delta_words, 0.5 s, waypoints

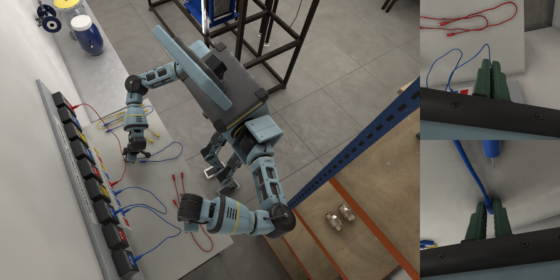R -488 1332 590, -51 86 -4, 7 0 -100, 12. L -81 988 183, -7 100 0, 10 1 -100, 3. Base. Camera 2128, -1 88 47, 100 1 0

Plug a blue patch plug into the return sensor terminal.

R right 7 up 20 away 4 tipaway 0 close 12 L left 1 open 4 B500500500
